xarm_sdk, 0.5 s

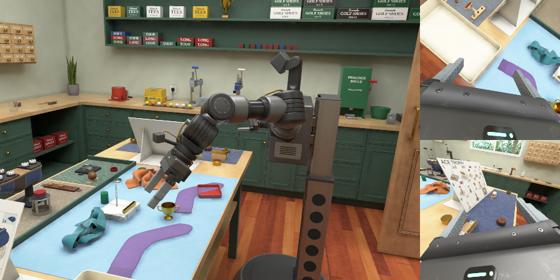R 378 -433 208, 94 33 -7, 34 -86 38, 110. L 372 890 288, 51 37 -77, 49 -87 -10, 110. Base. Camera 34 1607 654, 24 -93 -26, -97 -26 4
right.set_servo_cartesian([377.7, -432.9, 207.5, 100.6, -67.5, 99.8])
right.set_gripper_position(850)
left.set_servo_cartesian([372.0, 889.6, 288.4, -172.8, -38.7, 24.8])
left.set_gripper_position(850)
base.move(0.0, 0.0, 0.0)

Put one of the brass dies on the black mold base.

right.set_servo_cartesian([377.6, -433.2, 207.5, 100.5, -67.5, 99.9])
left.set_servo_cartesian([372.6, 889.1, 289.2, -172.7, -38.7, 24.8])
base.move(46.4, -6.6, -16.8)
